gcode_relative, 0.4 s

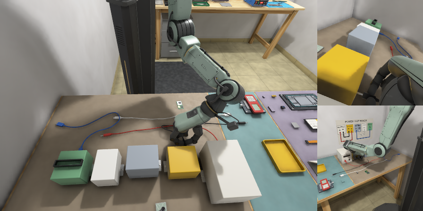R 408 -391 25, 14 -21 -97, -86 -51 -1, 0, tips 21 43 128, 26 66 131, 8 54 76, -14 51 67. Base. Camera 453 -673 564, -33 56 -76, 84 54 3

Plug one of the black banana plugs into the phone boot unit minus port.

G91 G1 X-0.4 Y1.0 Z0.2
M100 (thumb) 0.9 -3.8 1.4
M100 (index) -0.5 3.2 1.8
M100 (ring) 0.0 0.0 1.1
